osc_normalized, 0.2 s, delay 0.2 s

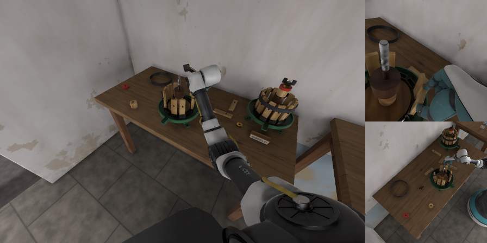R 638 -391 183, 23 21 -95, 72 -69 2, 16, tips 15 25 124, 15 67 126, 6 45 63, -10 43 56, -22 42 51. Base. Head -26 43. Camera 97 -40 632, 61 -32 -72, -44 -90 2

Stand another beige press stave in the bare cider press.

[0.000, 0.000, 0.000, 0.000, 0.000, 0.000, 0.68, -0.009, -0.062, 0.012, -0.005, 0.061, 0.013, 0.000, 0.000, 0.000, 0.000, 0.000, 0.000, 0.000, 0.000, 0.000, 0.000, 0.000, 0.000, 0.000, 0.000]
